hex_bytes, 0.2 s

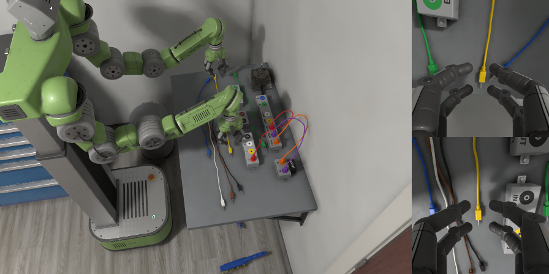R 33 1181 796, 0 100 0, 99 0 14, 25, tips 18 -21 147, 18 20 146, -18 20 146, -18 -21 146. L -17 1183 1188, 0 100 0, -97 0 -24, 22, tips 18 19 147, 18 -18 146, -18 -19 147, -18 18 147. Base. Camera 1246, -5 82 56, 100 6 0

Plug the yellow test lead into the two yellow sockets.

7F97F97FB800800800CDE80080080080080080080080080080080080080A801803800800800D39800800800800800800800800800800800800800800800
